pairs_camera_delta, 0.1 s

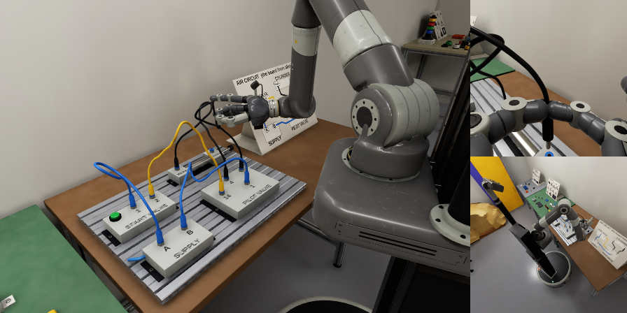R -62 -134 1027, -99 13 2, -4 -50 86, 0, tips 0 -13 159, 30 95 177, 0 8 162, -30 95 176. Base. Camera 590, -1 -87 -50

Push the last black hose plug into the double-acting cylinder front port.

position x=-20 y=+9 z=+14 rotation rx=-0.5 ry=+4.0 rz=+4.5 thumb thumb_x=+0 thumb_y=+15 thumb_z=-11 index index_x=+0 index_y=+1 index_z=+0 middle middle_x=+0 middle_y=-24 middle_z=-18 ring ring_x=+0 ring_y=+1 ring_z=+0 | base forward=+0 left=+0 turn_left=+0.0
